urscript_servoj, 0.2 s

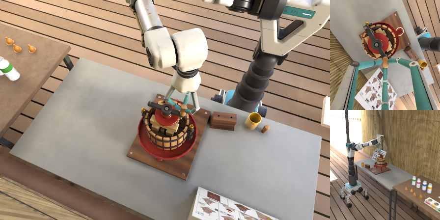R joints 133 59 -121 100 -70 91 98, 487 -289 371, 1 0 -100, -46 89 0, 19, tips 0 -15 199, 14 8 199, -14 8 199. Torso joints 346. Base. Camera 885 -205 1091, -45 -17 -88, -32 95 -2
servoj([2.3183, 1.0262, -2.1146, 1.7383, -1.2277, 1.5906, 1.7143])
rq_move(228)
set_thumb([0.000, -0.015, 0.199])
set_index([0.014, 0.008, 0.199])
set_middle([-0.014, 0.008, 0.199])
set_torso([0.346])
set_base([0.000, 0.000, 0.0000])

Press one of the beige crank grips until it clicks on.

servoj([2.3196, 1.0241, -2.1134, 1.7363, -1.2255, 1.5922, 1.7144])
set_thumb([0.000, -0.016, 0.199])
set_index([0.015, 0.008, 0.199])
set_middle([-0.015, 0.008, 0.199])
set_base([0.000, 0.000, 0.0005])
